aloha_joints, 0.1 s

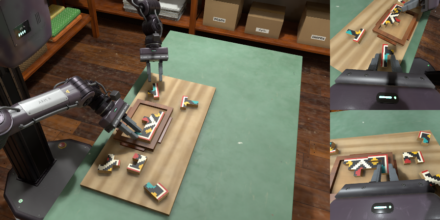R joints 68 37 -103 112 -30 -70 -51, 519 -72 870, 78 -1 -63, 0 -100 0, 20. L joints 30 71 -48 105 -45 12 -133, 485 209 885, 29 -66 -69, -91 -41 0, 33. Torso joints 737. Base. Camera 829 -714 1668, -22 68 -70, 95 32 2
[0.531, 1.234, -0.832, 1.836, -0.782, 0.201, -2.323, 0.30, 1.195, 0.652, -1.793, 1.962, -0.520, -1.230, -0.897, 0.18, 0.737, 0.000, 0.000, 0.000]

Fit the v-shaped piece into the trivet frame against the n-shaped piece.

[0.530, 1.234, -0.832, 1.836, -0.782, 0.201, -2.323, 0.30, 1.216, 0.650, -1.829, 1.957, -0.491, -1.216, -0.903, 0.13, 0.737, 0.000, 0.000, 0.000]
